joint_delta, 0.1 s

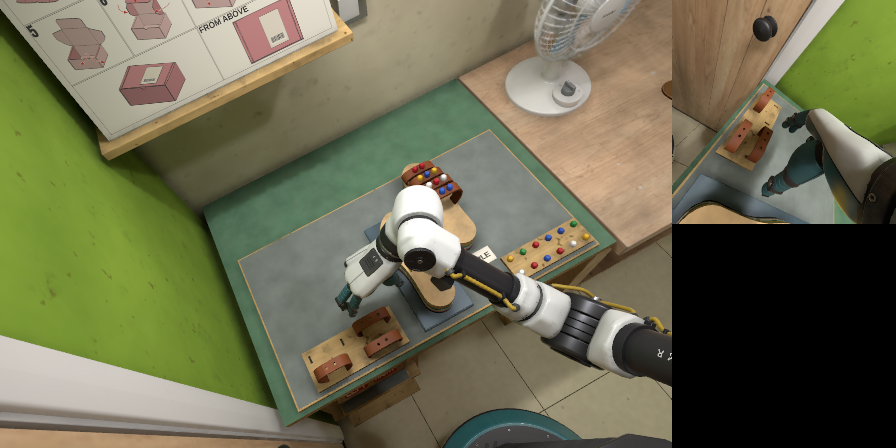R joints 25 18 103 46 -98 -35, 506 -238 130, 0 0 -100, 64 77 0, 92, tips 15 -7 125, 24 100 125, 7 100 125, -10 40 66, -22 39 60. Torso joints 451. Base. Camera 348 -29 896, 33 -37 -87, -90 -40 -17

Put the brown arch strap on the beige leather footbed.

R486443492442510478501t500499500i500501500m500501500r500500500l500500500 B500500500
